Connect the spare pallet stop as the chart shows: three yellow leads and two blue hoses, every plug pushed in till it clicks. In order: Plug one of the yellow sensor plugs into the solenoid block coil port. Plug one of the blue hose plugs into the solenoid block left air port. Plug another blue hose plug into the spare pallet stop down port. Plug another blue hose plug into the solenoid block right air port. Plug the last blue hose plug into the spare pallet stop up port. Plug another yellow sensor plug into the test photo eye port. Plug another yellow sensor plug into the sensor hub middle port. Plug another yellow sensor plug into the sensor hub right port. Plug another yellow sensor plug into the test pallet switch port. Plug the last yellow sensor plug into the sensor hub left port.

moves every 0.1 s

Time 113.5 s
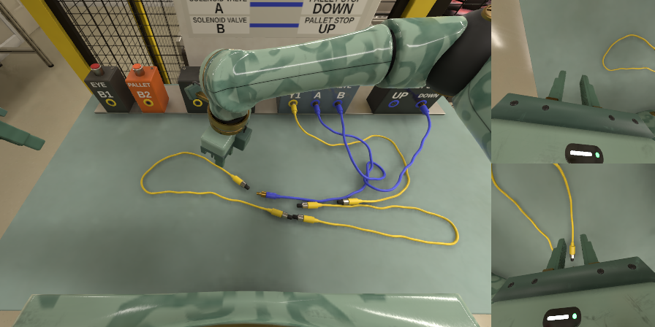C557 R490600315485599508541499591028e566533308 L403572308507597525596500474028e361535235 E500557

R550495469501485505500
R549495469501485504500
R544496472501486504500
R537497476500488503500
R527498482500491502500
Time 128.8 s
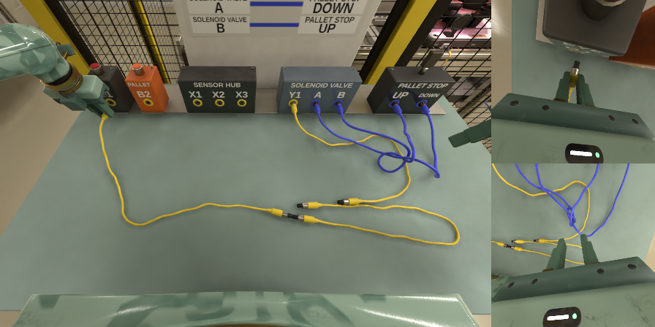C557 R596572307493597525597500526028e638535234 L401602358500597526600500500013e376537277 E500557

L496498507
L498499507
L500499507
L501499507
L500499507
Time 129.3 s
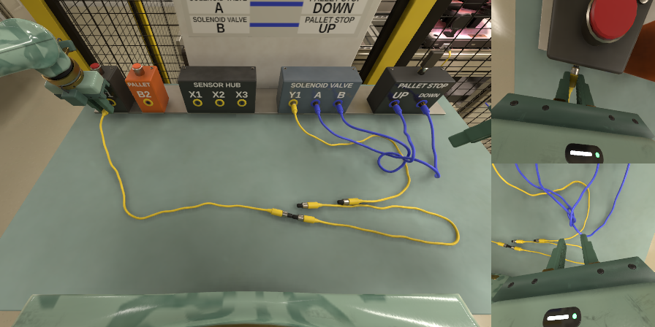C557 R596572307493597525597500526028e638535235 L400602362500597526600500500013e378537280 E500557

L501499508
L501500509
L501500509
L500500509
hold
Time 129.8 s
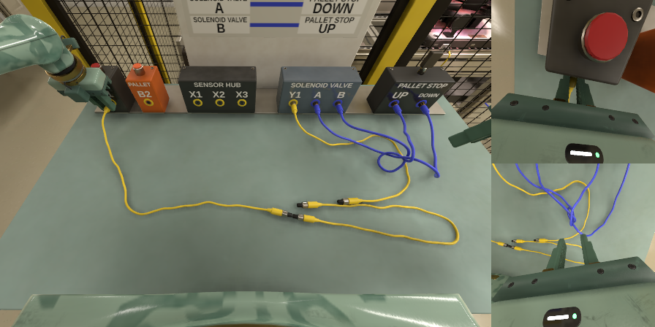C557 R596572307493597525597500526028e638535235 L400602365500597525600500500013e381538283 E500557

hold
L501500502
L501500500502500500514
L501500499501500500500
hold
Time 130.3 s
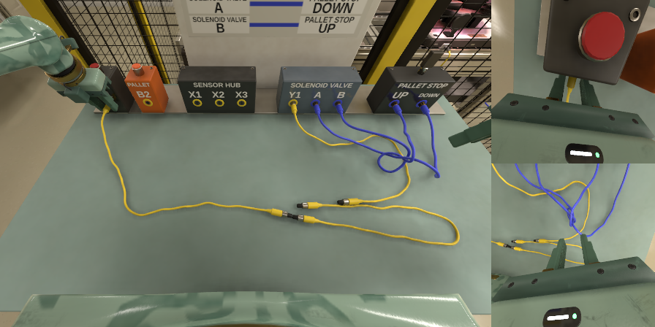C557 R596572307493597525597500526028e638535234 L400602364500597526600500500027e380538281 E500557

hold
L500498499
L500493498
L502487496500501500500
L510482489500505500500
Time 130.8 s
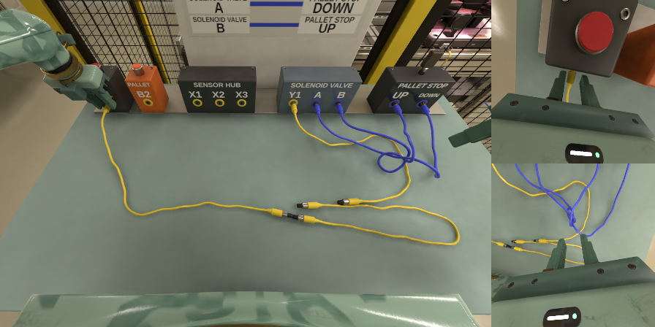C557 R596572307493597525597500526028e638535234 L401598363500597526600500498027e379537281 E500557

L522479481500510500500
L536484474500516500500
L547490470500520500500
L552493468499522500500e499494498
L553493468499523499500e501494501
